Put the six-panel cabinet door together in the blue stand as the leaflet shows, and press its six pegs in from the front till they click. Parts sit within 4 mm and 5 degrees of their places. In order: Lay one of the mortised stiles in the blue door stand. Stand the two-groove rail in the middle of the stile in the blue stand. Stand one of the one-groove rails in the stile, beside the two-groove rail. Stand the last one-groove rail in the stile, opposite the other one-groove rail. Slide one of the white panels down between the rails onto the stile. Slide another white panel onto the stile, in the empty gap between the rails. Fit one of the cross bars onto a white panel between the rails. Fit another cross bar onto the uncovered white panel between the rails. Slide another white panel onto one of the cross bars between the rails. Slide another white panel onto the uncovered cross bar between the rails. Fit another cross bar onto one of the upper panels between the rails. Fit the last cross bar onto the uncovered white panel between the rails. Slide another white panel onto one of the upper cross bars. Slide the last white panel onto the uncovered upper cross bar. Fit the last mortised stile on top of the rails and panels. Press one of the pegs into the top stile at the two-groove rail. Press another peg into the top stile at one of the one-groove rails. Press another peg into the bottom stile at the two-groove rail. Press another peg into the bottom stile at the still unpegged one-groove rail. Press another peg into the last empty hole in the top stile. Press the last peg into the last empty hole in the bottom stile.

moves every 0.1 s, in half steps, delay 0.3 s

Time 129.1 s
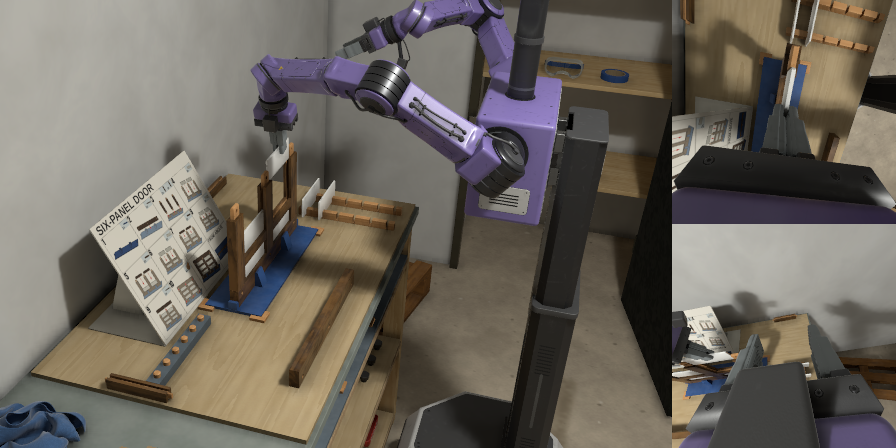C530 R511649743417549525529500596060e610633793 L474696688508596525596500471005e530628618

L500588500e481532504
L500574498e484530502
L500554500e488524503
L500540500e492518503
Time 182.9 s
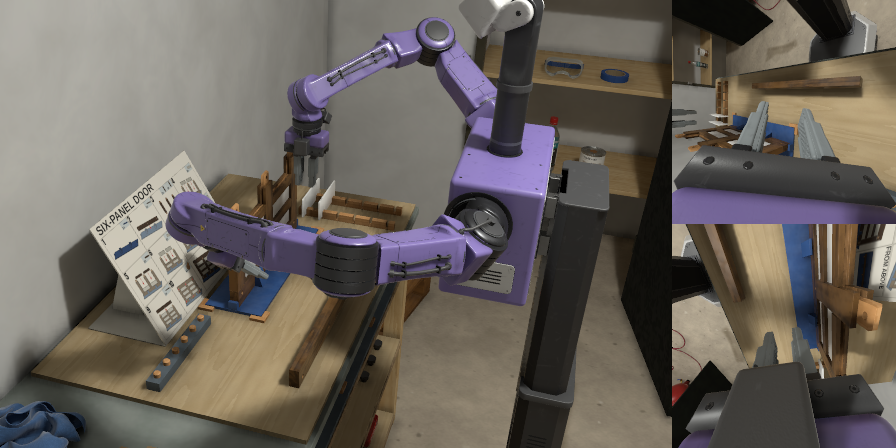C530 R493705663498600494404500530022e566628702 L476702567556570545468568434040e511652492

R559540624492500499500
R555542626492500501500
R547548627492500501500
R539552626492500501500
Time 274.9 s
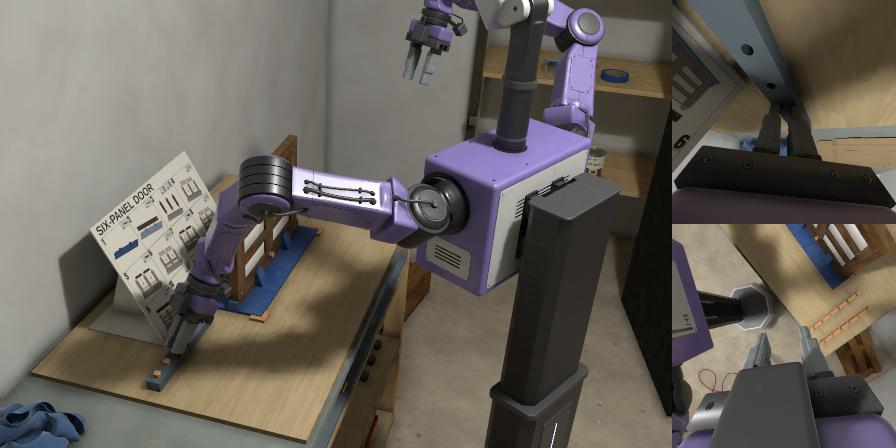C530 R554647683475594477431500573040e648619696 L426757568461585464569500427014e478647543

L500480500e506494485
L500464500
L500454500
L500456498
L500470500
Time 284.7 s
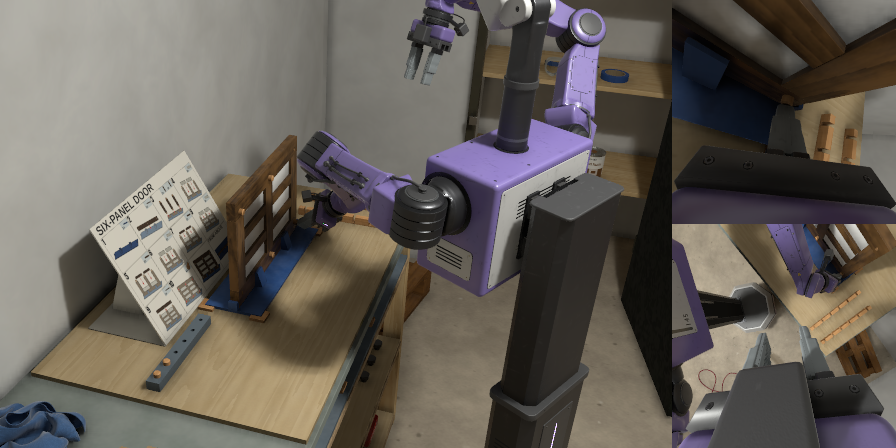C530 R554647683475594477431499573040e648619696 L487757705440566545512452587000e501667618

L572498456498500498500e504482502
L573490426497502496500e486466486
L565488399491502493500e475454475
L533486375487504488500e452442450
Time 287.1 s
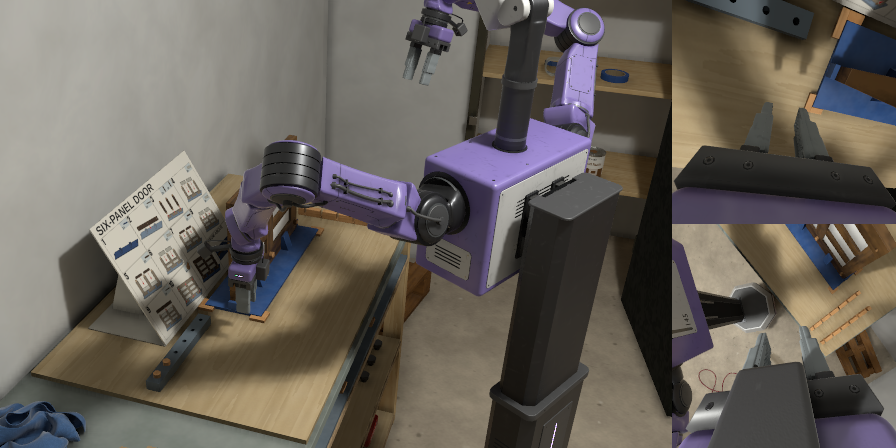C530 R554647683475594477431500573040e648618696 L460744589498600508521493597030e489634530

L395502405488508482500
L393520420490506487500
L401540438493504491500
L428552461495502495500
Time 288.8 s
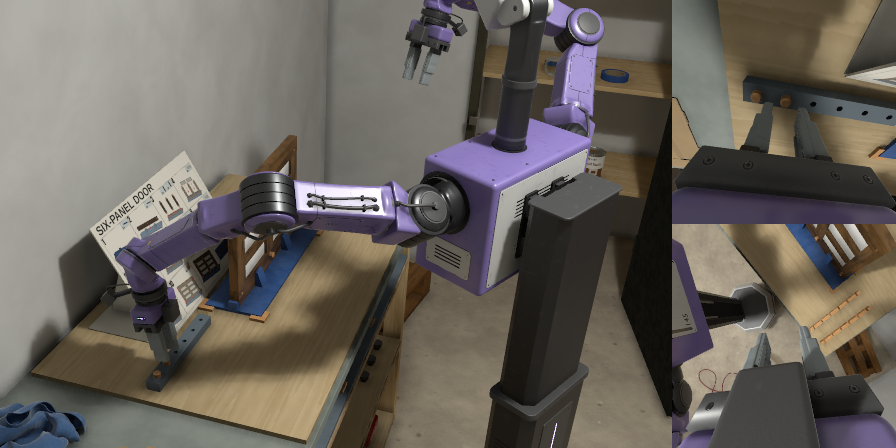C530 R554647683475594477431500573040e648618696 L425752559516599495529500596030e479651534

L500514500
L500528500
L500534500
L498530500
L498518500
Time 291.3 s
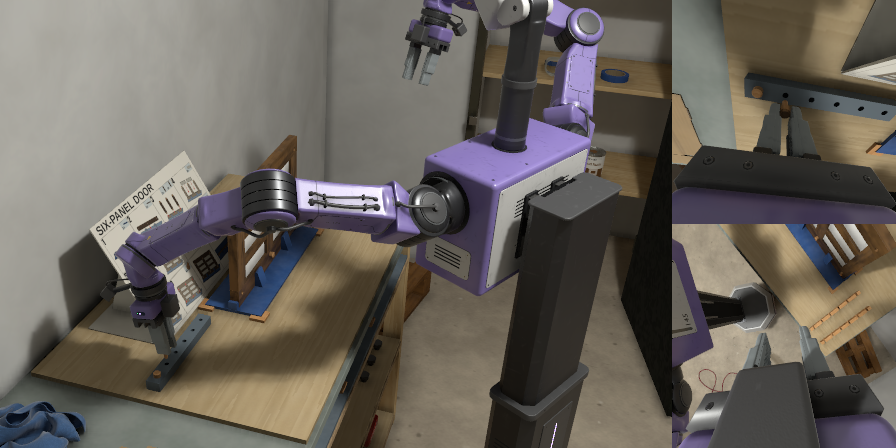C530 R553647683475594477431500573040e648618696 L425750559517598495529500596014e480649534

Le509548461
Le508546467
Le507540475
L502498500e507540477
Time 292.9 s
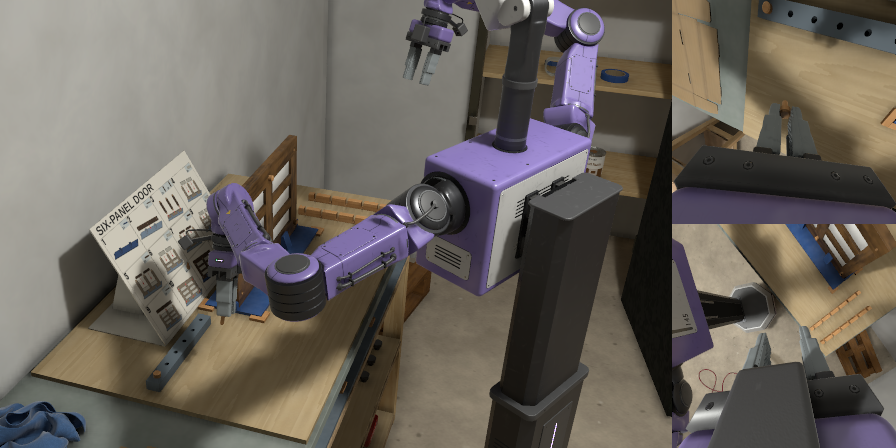C530 R554647683475594477431500573040e648619696 L456731568494591460521540589014e492676511

L561468610487508557500
L558468616495512556500
L558472620503514555500e527414707
L558476622512516554500e551436696
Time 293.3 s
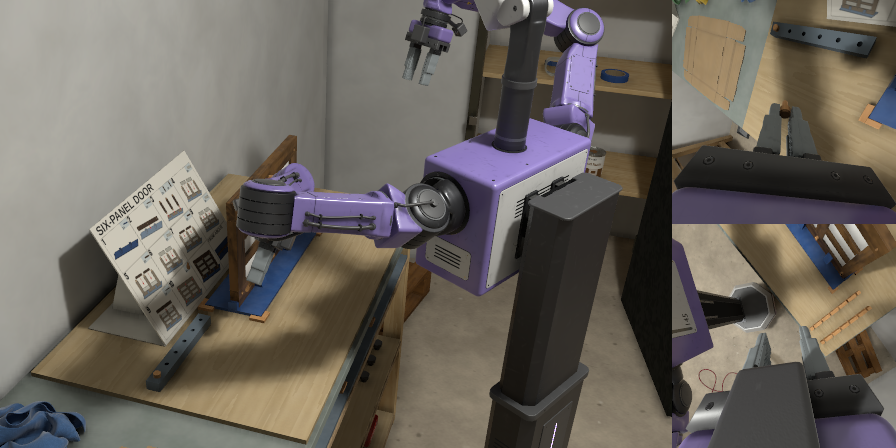C530 R553647683475594477431500573040e648618696 L468723586463575445505560579014e479653535

L557478624518518551500e571454680
L557480626522520549500e583466661
L559482626527520544500e590478640
L561482628531522540500e594488622
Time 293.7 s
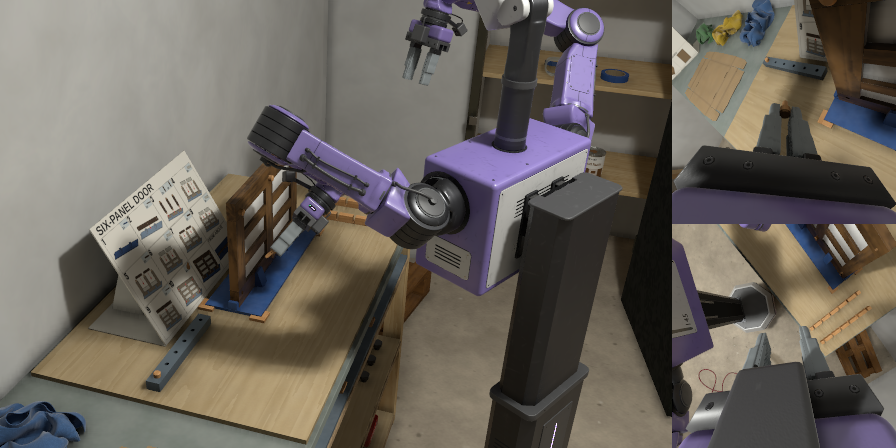C530 R554647683475594477431500573040e648618696 L478718608434558451491558581014e481636572

L561482628536522537500e594494602
L559482630540524533500e592502588
L559482630543526529500e586508573
L557482630547526526500e571518563
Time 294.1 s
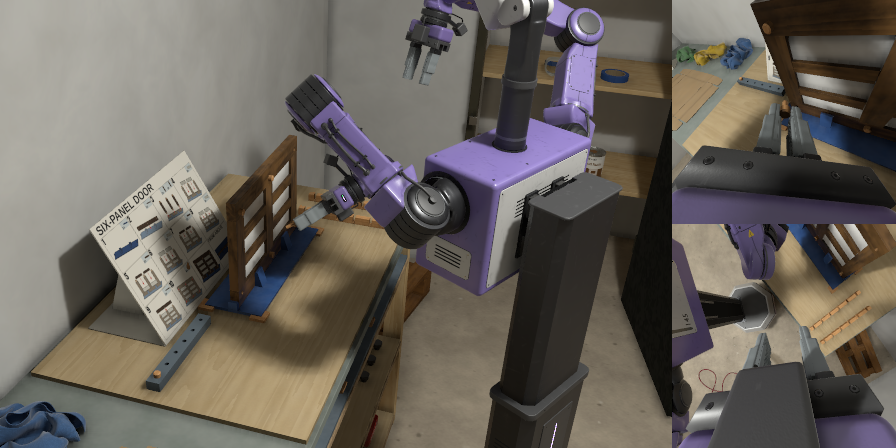C530 R554647683475594477431500573040e648618696 L488714632415543470488540591014e497631599

L554482634550526522500e558526551
L550480635552526518500e551532546
L542480638555528513500e538534537
L533476639559528509500e524536531
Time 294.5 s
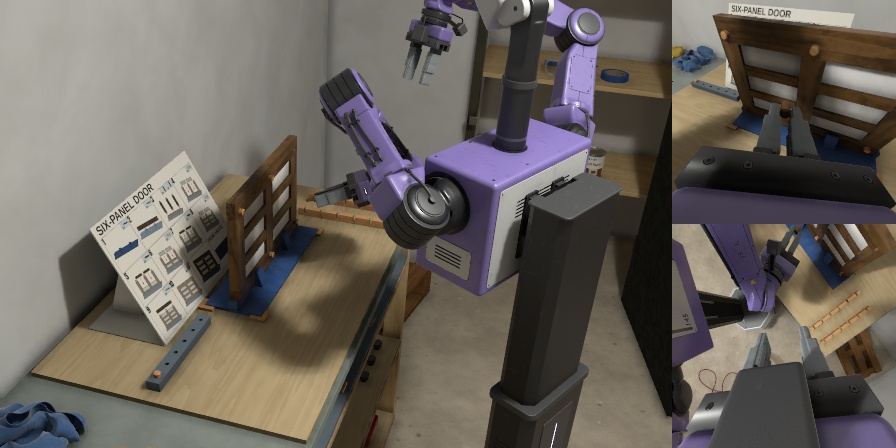C530 R554647683475594477431500573040e648618696 L498710655405531493497512599014e512632613

L511476638562528505500e502540520
L486476631560528501500e486542514
L450482613548524500500e468538502
L423488587534518498500e460532495
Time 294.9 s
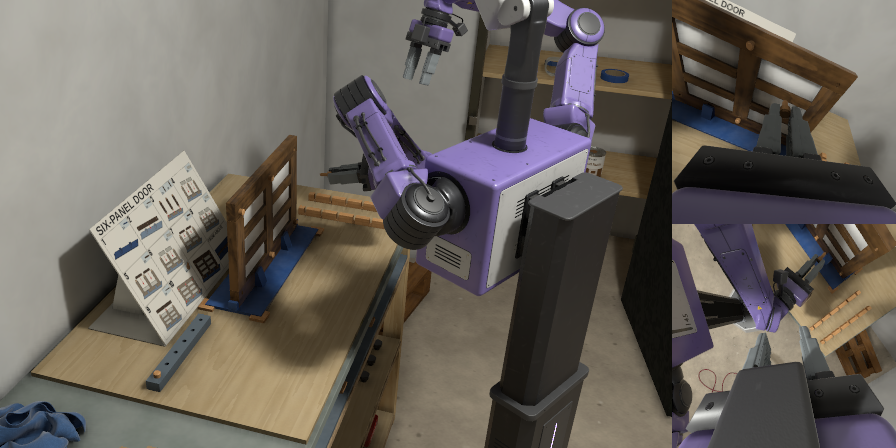C530 R554647683475594477431500573040e648618696 L505706681404521517513478597014e519638621

L419494557518510498500e463524491
L433498534508506499500e471514490
L462500517
hold
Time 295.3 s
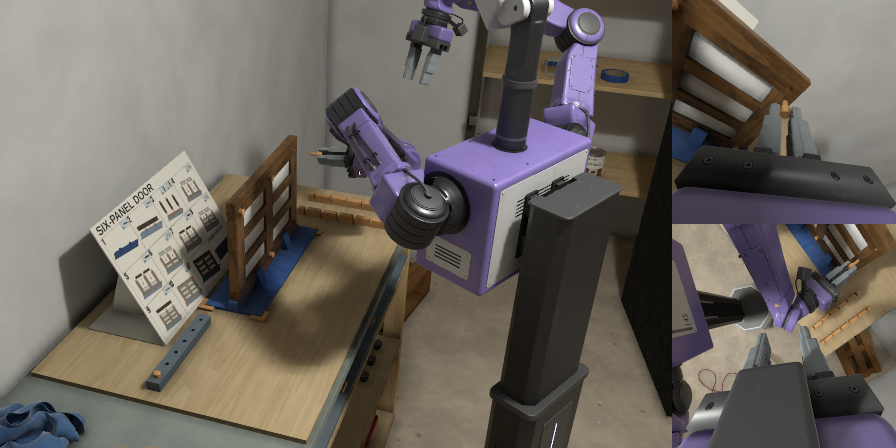C530 R554647683475594477431500573040e648618696 L496703700407513534524452584014e515645622

hold
hold
hold
hold
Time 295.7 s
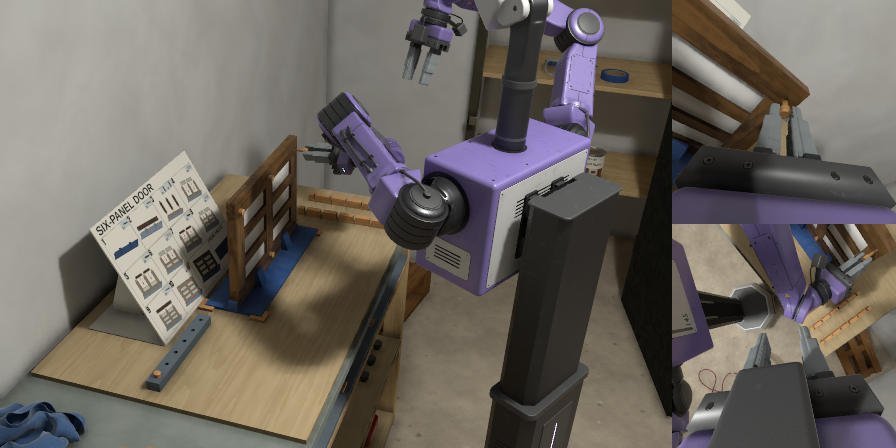C530 R554647683475594477431500573040e648618696 L489703703408513536525450583014e512647621

hold
hold
L500500498
hold
hold
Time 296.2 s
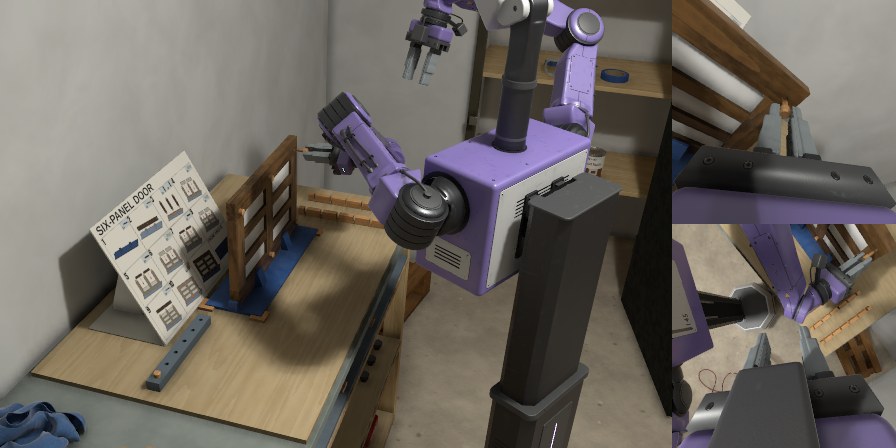C530 R554647683475594477431500573040e648619696 L489703703408513536525450583014e512647621

hold
L494500501
L488500503
L483500504
L483500504
L485500504
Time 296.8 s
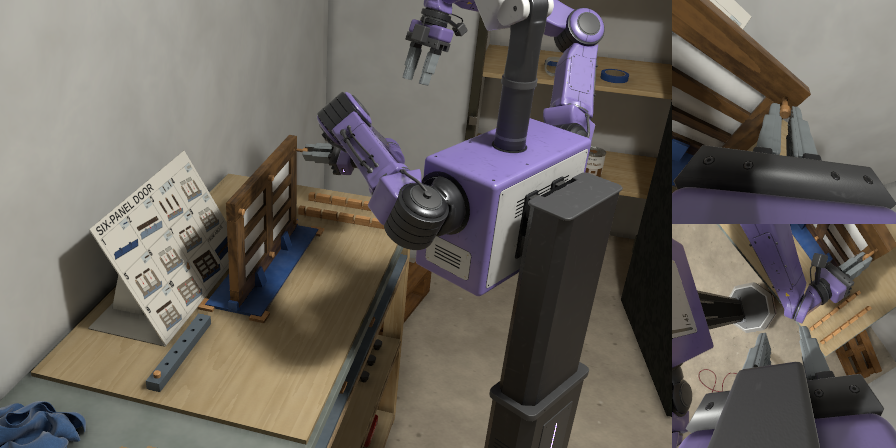C530 R554647683475594477431500573040e648619696 L489703703408513536525450583014e512647621

L487500505
L488500503
L488500503
hold
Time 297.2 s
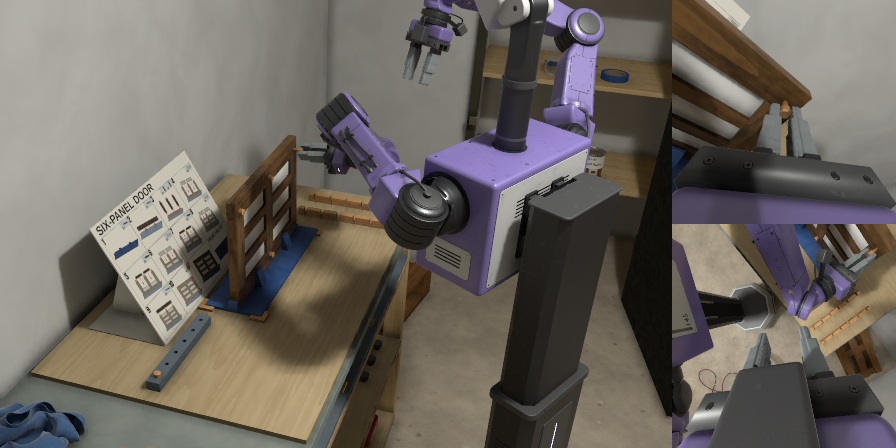C530 R554647683475594477431500573040e648619696 L486703704408513536525450583014e511647621

L494500501500498500510
hold
hold
hold
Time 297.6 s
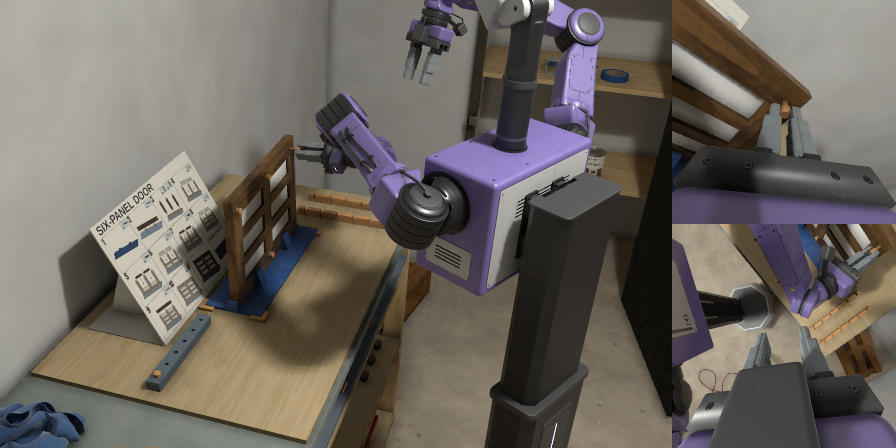C530 R554647683475594477431500573040e648619696 L484703705408513536525450583014e510647620

L504500498
L516506498
L527510497
L524510499
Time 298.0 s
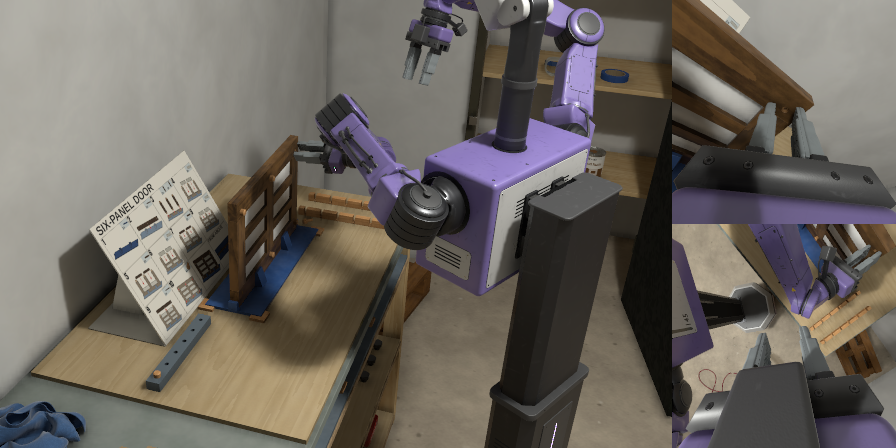C530 R554647683475594477431500573040e648619696 L484703705407513535525450583024e510648621

hold
hold
hold
hold
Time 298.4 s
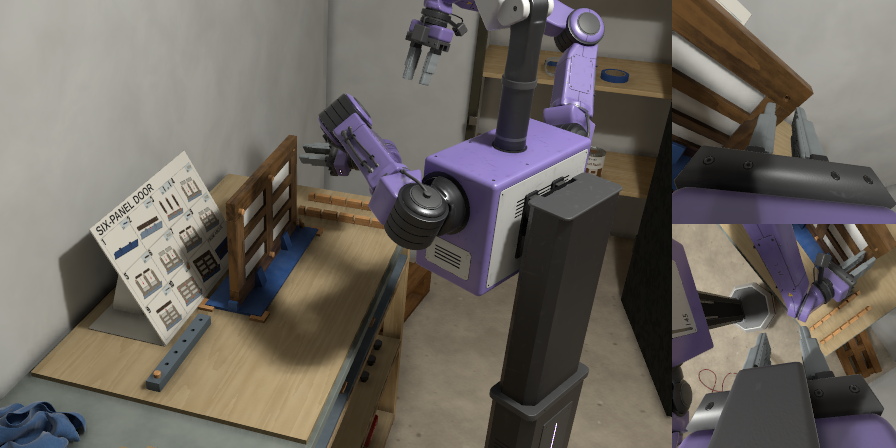C530 R554647683475594477431500573040e648619696 L488704704407513535525450583024e512648622

hold
L506480485e489484489
L512456467e485460476
L521428444e483432462
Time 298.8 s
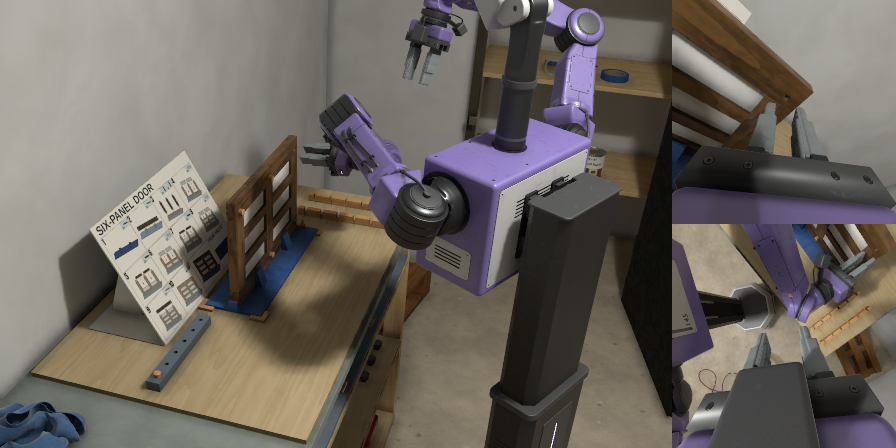C530 R553647683475594477431500573040e648619696 L488704704407513535525450583024e512648622

L527410431e486416450
L530398421e489410440
L530396421e496410433
L530396419e501414428
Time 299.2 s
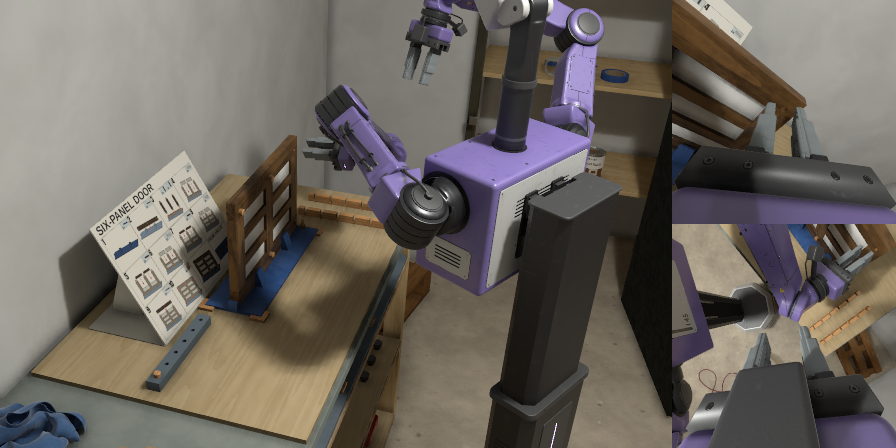C530 R553647683475594476431500573040e648619696 L490696698408513536525450583024e510642618

R498504502 L530396421e505420424
R489524507496502500500 L532396419e506424420
R477548509488508499500 L530394419e508430414
R459572509466522496500 L530394419e511436411
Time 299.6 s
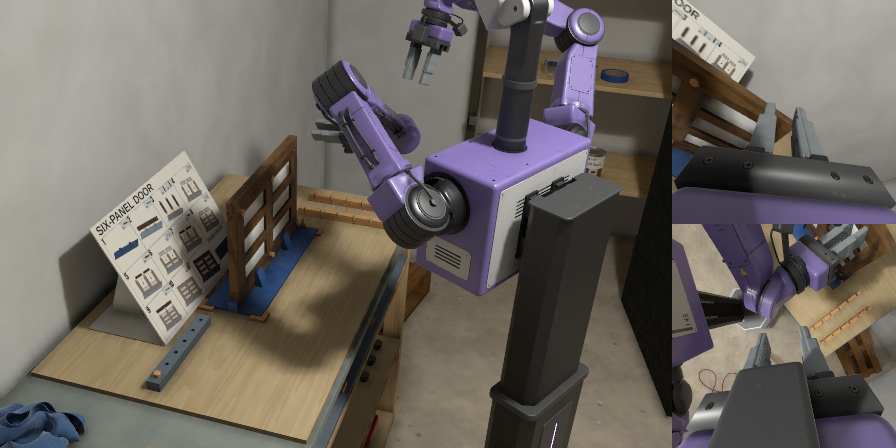C530 R554647683475594476431500573040e648619696 L496677684408513536525450583024e509626606

R443582505444536493482 L530396421e511444407
R437580502431548490500 L530398423e513452407
R437572502425554487500 L529404427e513462409
R439562505426556483500 L524420438
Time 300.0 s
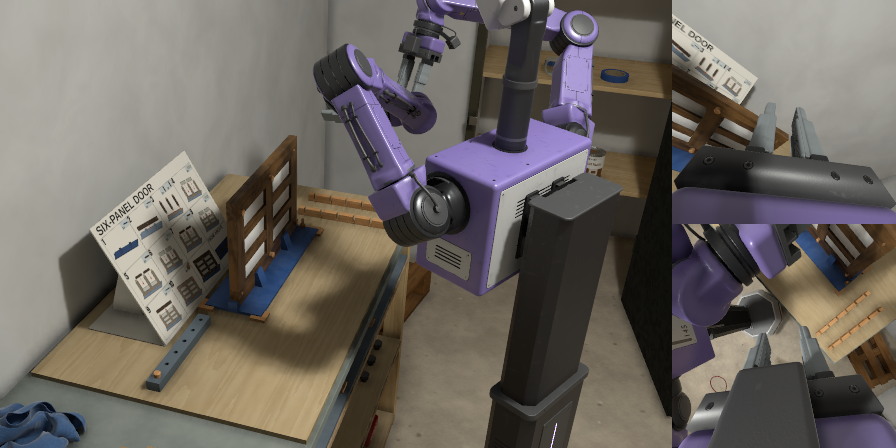C530 R549656684474591467437510577038e646621699 L502658669408513536525450583024e510613591

R441556507426558481500 L518440454
R440552511426558477500 L509466475
R442552517426560475500 L503484490
R441552523427560471500
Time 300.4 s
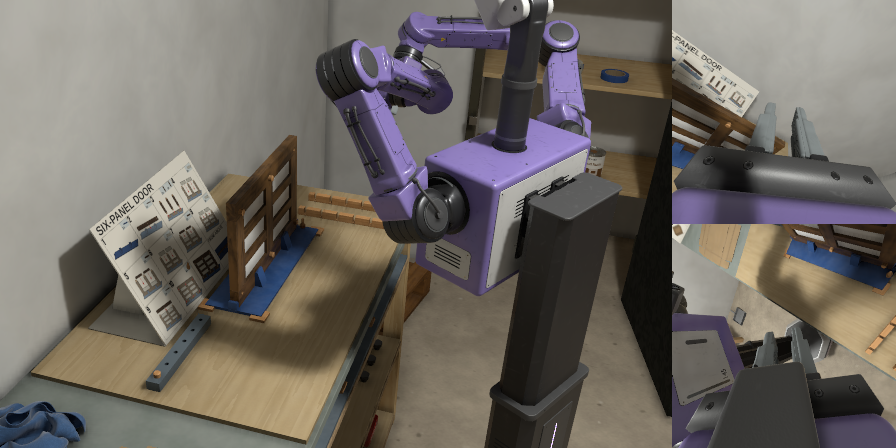C530 R537669685467572439467552579022e639629706 L507642657408513536525450583024e511606574

R442554527427560467500
R444558531428560465500
R448562534428560463500 L500500498
R449570538428560461500
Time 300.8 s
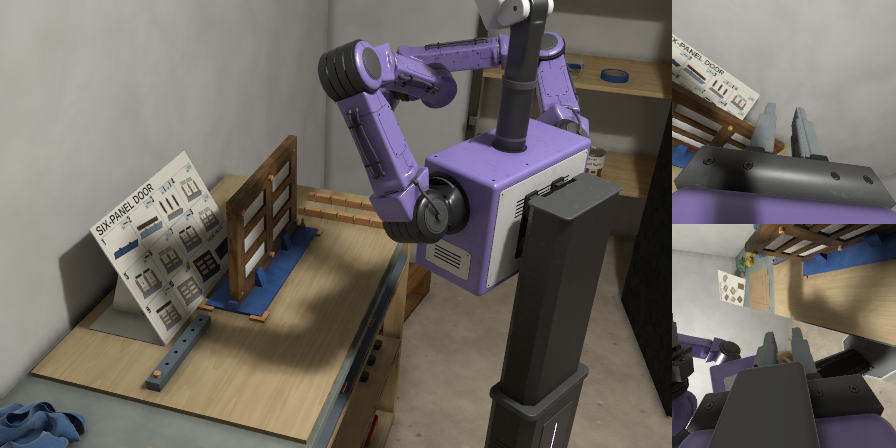C530 R527679688452548427504585552022e635637711 L508639655407513535525450583024e512605570

R451576540428560459500
R454584545431560457500
R456592547431562455500
R462602548433562454500
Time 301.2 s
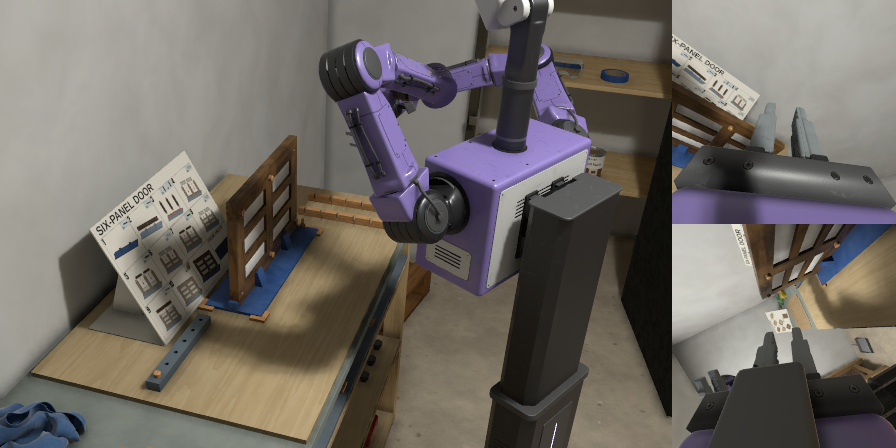C530 R517690694434529430538593503022e631646714 L508639654407513535525450583024e513605570

R466610546433562454500
R470618545433560454500
R475628543435560452500
R479636540439558452500
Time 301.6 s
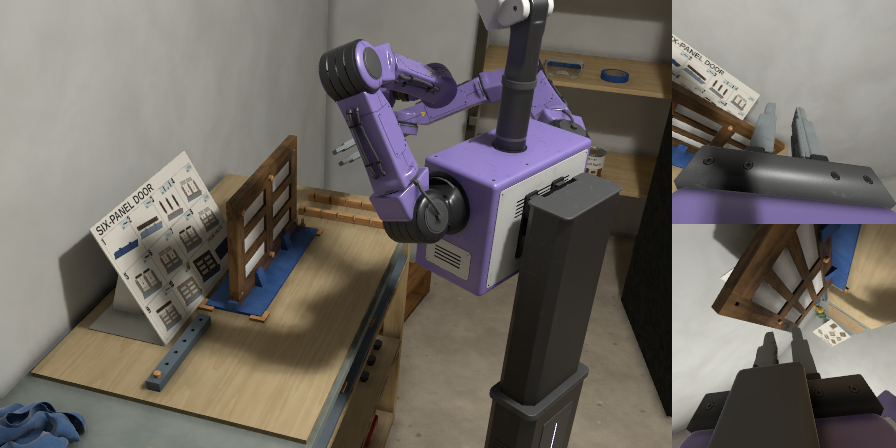C530 R509708702418524447553569450022e627654716 L508639655407513535525450583024e513605570

R482638534445554455500
R469630524454548462500
R452612512464538467500
R443580501476526479500
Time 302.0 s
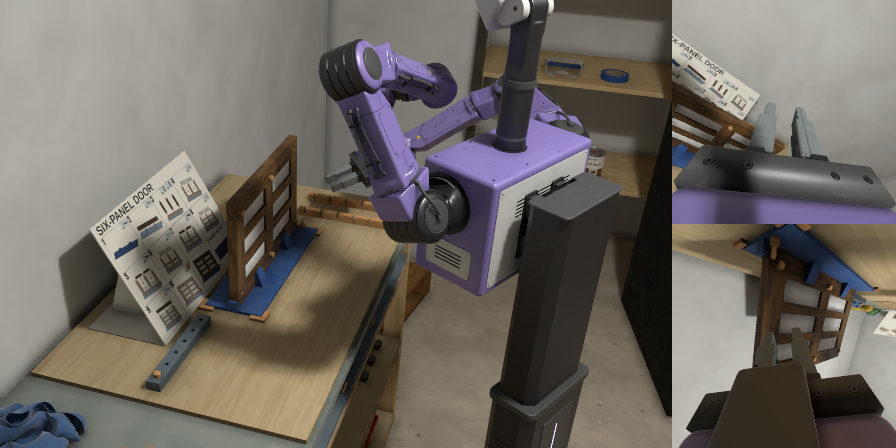C530 R505731709411533467542526413022e622663717 L508639655407513535525450583024e513605571

R448550496
R466522496
R484506498
R498498502500502500500
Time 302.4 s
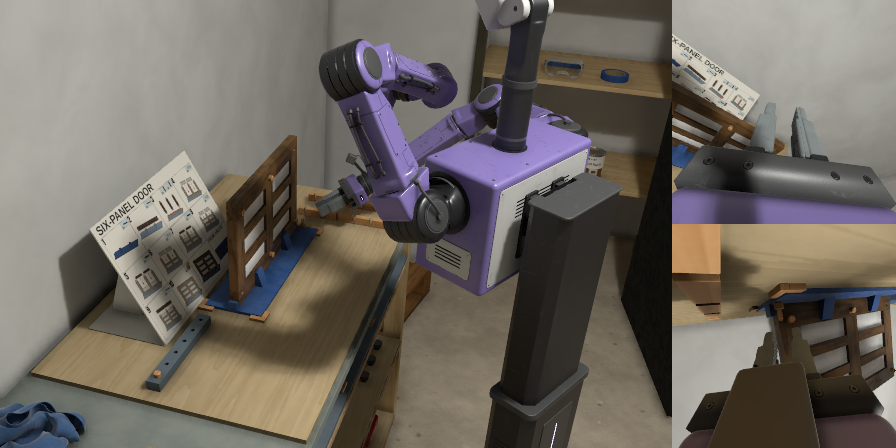C530 R497750711413543478525500403022e610672714 L508639655407513535525450583024e513605570

hold
hold
R498500500
hold
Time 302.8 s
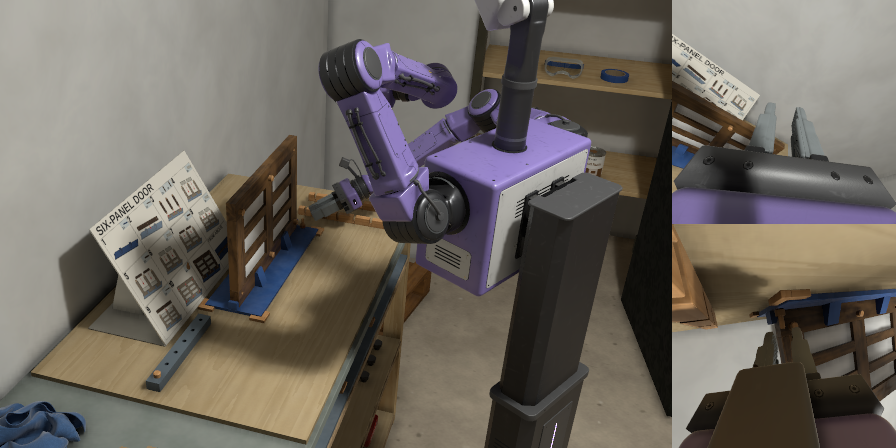C530 R494752711413544479523500403022e606675712 L508639654407513535525450583024e513605571

R494504499
R486508498
R476514497
R470516494
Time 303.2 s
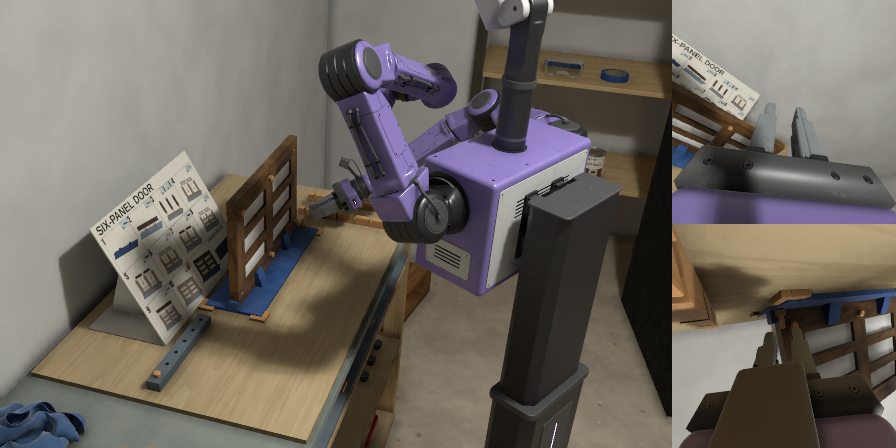C530 R494752711413544479523500403022e606675712 L508639654407513535525450583024e513605571

R472514495
R478510495
R484508496
R488506497
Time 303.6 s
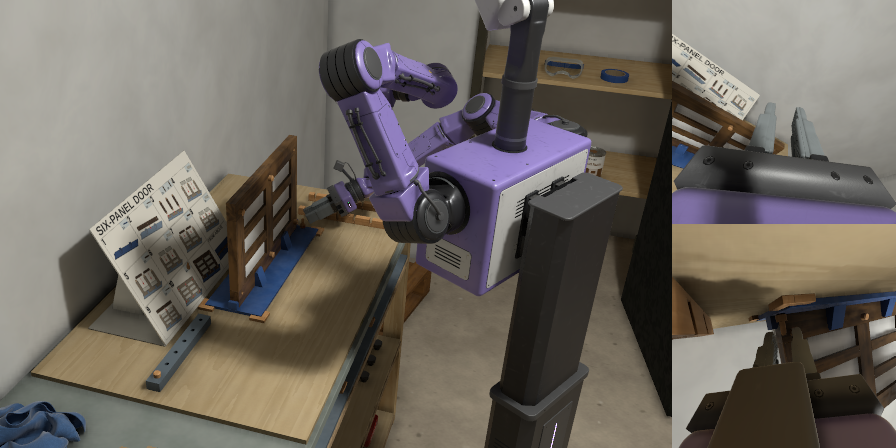C530 R490755710413544479523500403022e602677710 L508639654407513535525450583024e513605571

R490504499
R494502499
hold
hold
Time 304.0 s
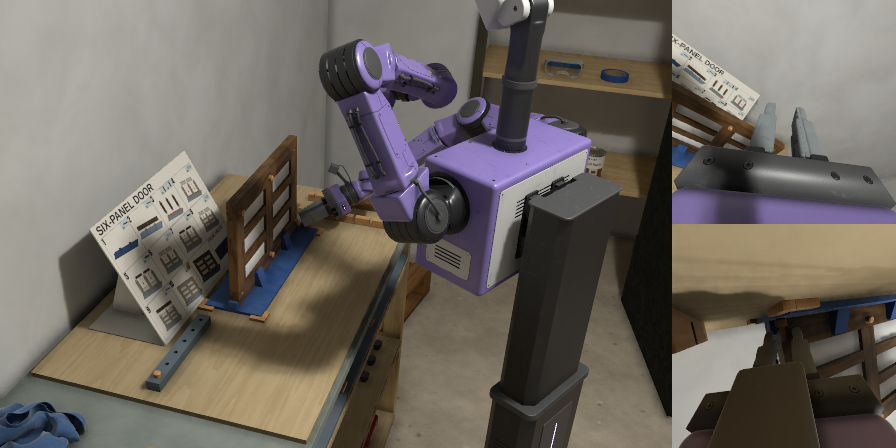C530 R487756710413544479523500403022e599679708 L508639654407513535525450583024e513605571

R500500500500500500478
hold
R500500500
hold
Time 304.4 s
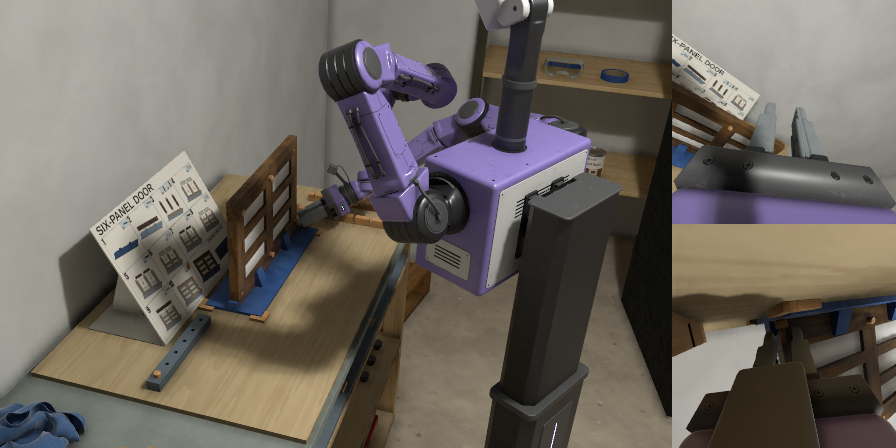C530 R486756709413544479523500403022e598679708 L508639654407513535525450583024e513605571

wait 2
R504488500
R508470501
R514450502
R520440502
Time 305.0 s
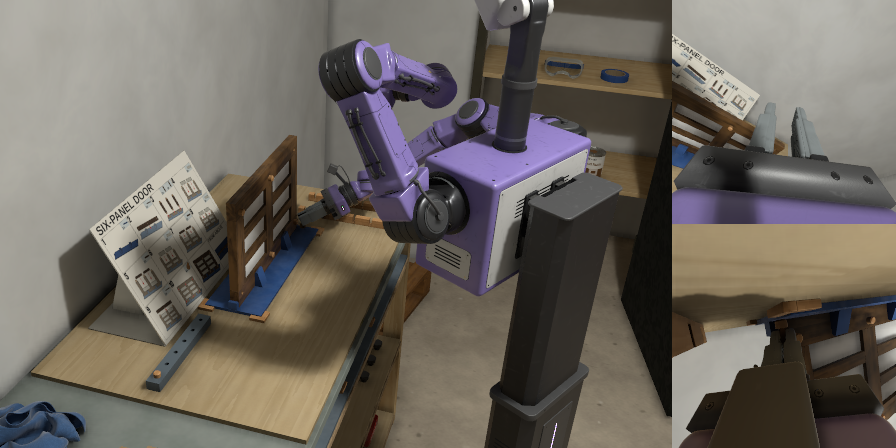C530 R486756709413544479523500403007e598679708 L508639654407513535525450583024e513605571

R524440501
R524446501
R518462500
hold
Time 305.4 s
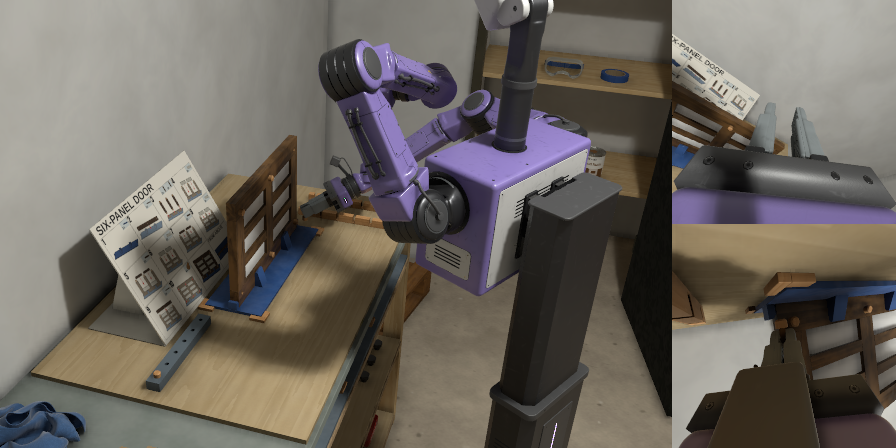C530 R488749710412544480523500403007e602674710 L508639655407513535525450583024e513605571

R502494498
hold
hold
hold
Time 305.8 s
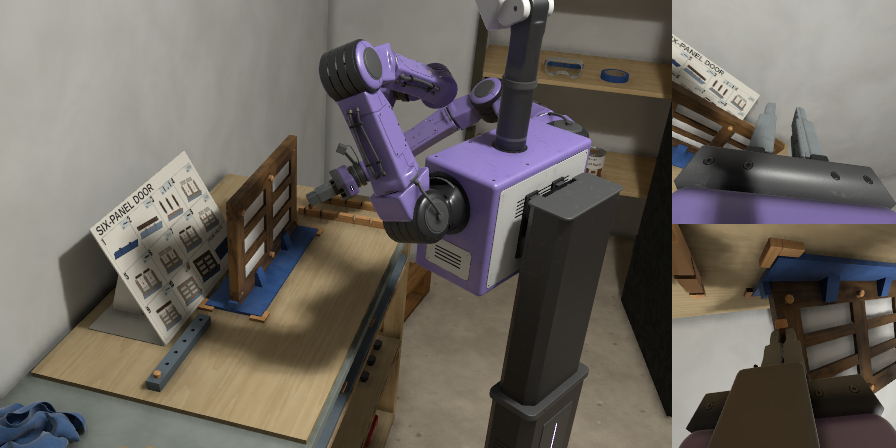C530 R492741710413544479523500403007e607667713 L508639654407513535525450583024e513605571

R501472492507492505500 L485524492503496490500
R502446480515480512500 L466552482507488479500
R508430453527458527500 L441584469511476461500e465518494
R513438425536442539500 L428600459515466445507e453526490
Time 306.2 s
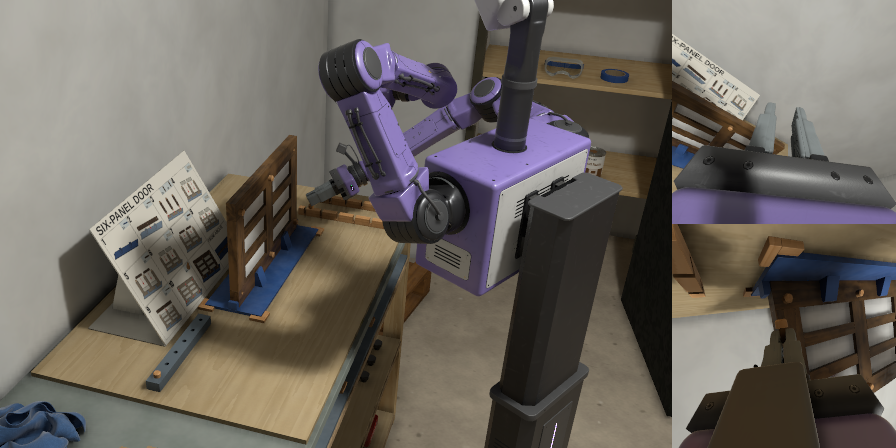C530 R492741710413544479523500403007e607667713 L508639654407513535525450583024e513605571

R517452407540434551500 L429610455518456436500e449530486
R520464406541434559500 L441608453520448432500e454528482
R521472408540438567500 L459600453522444432500
R523474412540442571500 L474592452524440434500
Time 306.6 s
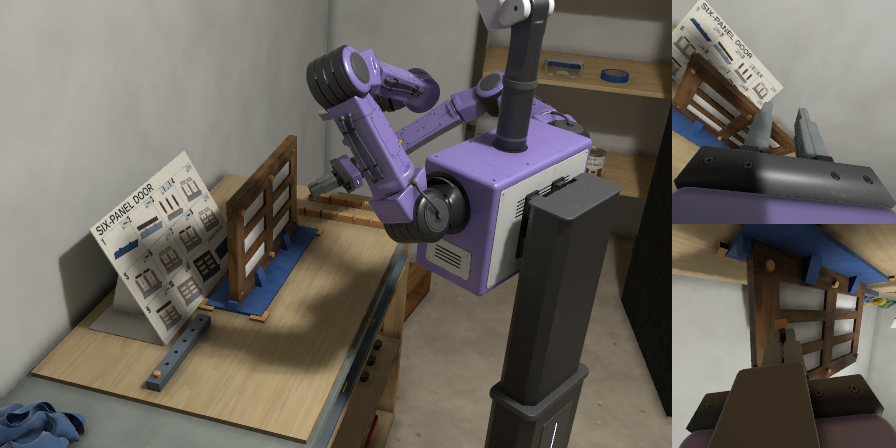C530 R493730701413534463545523414007e609664714 L497654649409535523498441581031e507607569

R523476414537446577500 L485584456524438438500
R525478412533450581500 L493578459523434440500e468526480
R525480414528456584500 L502568464521432442500e470526480
R526480415524462587500 L508562469521428444500e470526480
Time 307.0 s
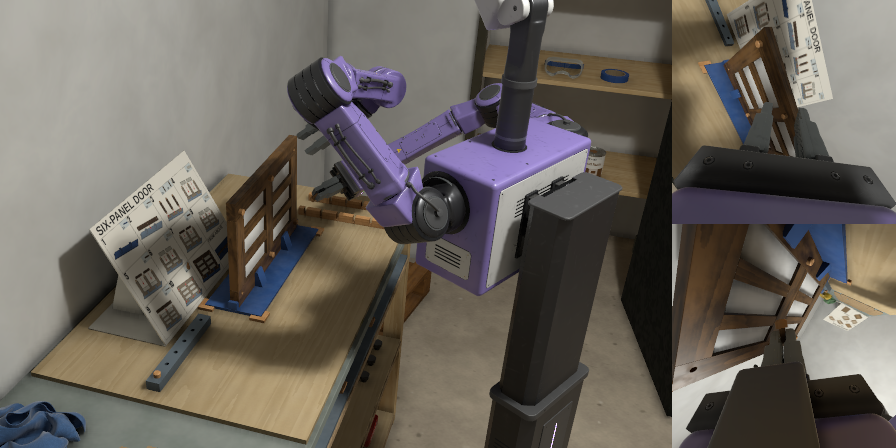C530 R497724684423512437555563445007e610672714 L490673640427568501446442561031e500612566

R527478413519466591500 L515554476521426446500e476522479
R531478411515470594500 L519548480518422450500e476524479
R532480403511476594500 L522538487516420452500e478524479
R532480401505480589500 L521534494514420453500
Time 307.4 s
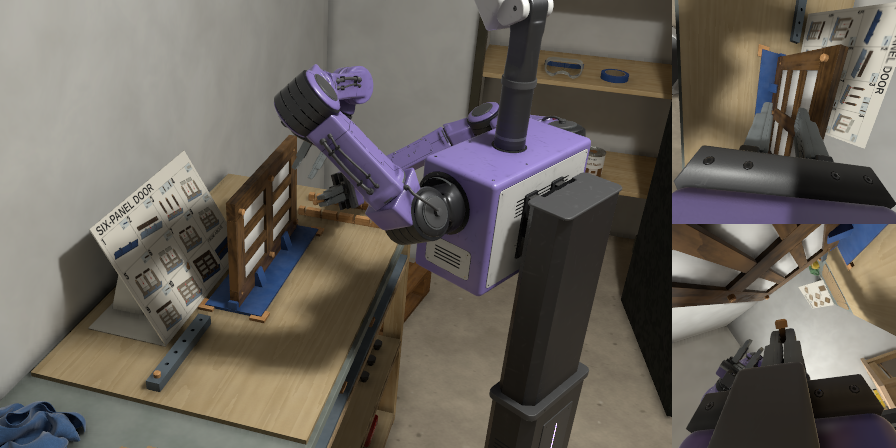C530 R502720669443489418524593471007e606683711 L490685634459590487410462521031e494617562

R529484411502486569500 L518528502514418453500
R523488428499492544500 L515524508512416455500
R513494457500498520500 L510518513510414455500e479528475
R506496481499498508500 L508516519507414457500e477532475
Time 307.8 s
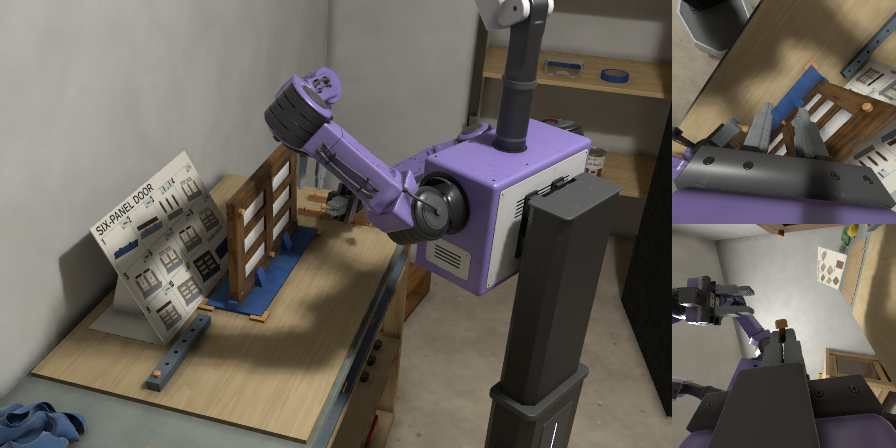C530 R507717651469468410472593477007e600694704 L494693632496599485405492470031e490621558

L501516526505414458500e479532477
L498518532501414458500e482530480
L498524536499416460500e484528486
L504532537498422464500e483528488
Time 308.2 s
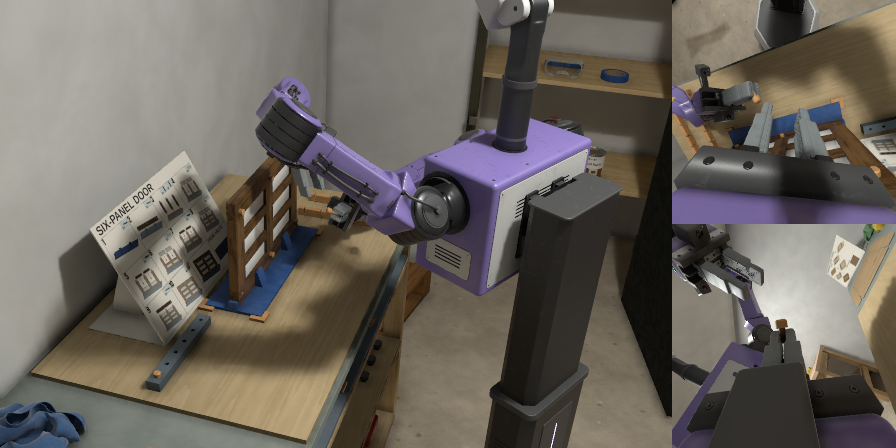C530 R510715644476464410459588476007e597697701 L496696634528596498436518425031e487625554

L514540532499446474500
L522542521500472486500
L519530510
L510514503502498500500
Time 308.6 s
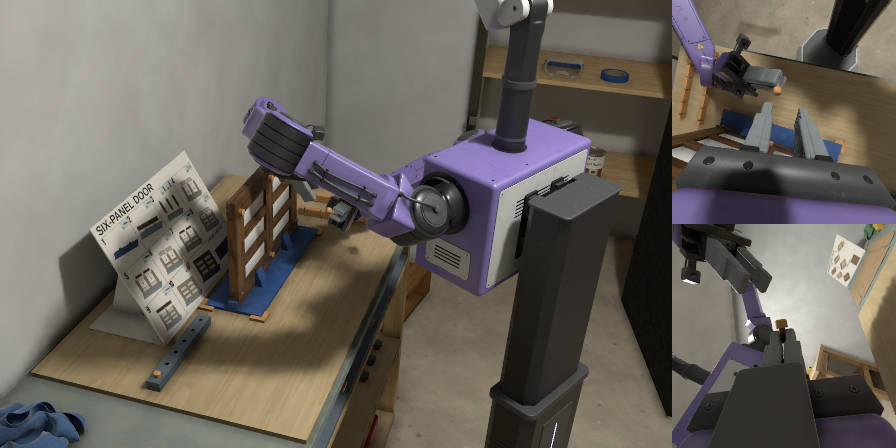C530 R510715644476464410460588475007e597698701 L496701641547586518487527405031e484631551

hold
L500500500
hold
L502502500
